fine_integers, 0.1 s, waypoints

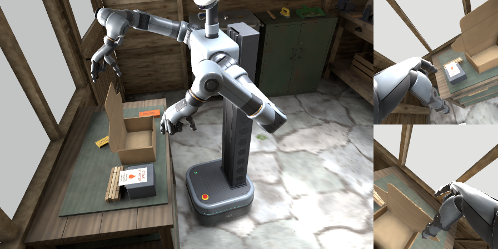R 568 89 390, -3 7 -100, 100 -1 -3, 64, tips 17 -9 123, 28 98 125, 6 44 75, -13 40 67. L 347 499 342, 0 -8 -100, -100 3 0, 63, tips 17 9 123, 28 -97 125, 6 -44 75, -13 -40 67. Base. Camera 454 1160 893, -16 -77 -62, -96 26 -7
56770,8891,39015,-21829,-21581,-438,6383,1699,-932,12281,2830,9838,12499,560,4365,7507,-1311,4036,6674,34658,49931,34177,21451,-22131,885,6262,1692,858,12316,2815,-9703,12546,560,-4405,7538,-1311,-4031,6697,0,0,0

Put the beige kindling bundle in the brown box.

56447,3802,36015,-19093,-14371,-2679,5998,1699,-610,12375,2795,9836,12504,560,4406,7531,-1301,4032,6653,46575,51925,26177,17336,-20898,1610,4209,1704,-922,12474,2726,-8292,12600,560,-4407,7276,-1311,-4032,6461,-4,0,-7
